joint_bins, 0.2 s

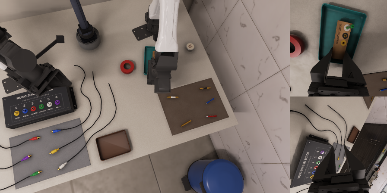R joints 32 -43 132 56 91 88, 227 -146 159, 49 29 -82, 67 47 57, 30. L joints 26 14 117 62 90 -4, 252 212 16, -20 10 -97, 49 87 -1, 34. Camera 559 -65 811, -24 20 -95, 46 89 7

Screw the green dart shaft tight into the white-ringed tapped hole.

128 128 128 128 128 128 102 128 128 128 127 128 128 156
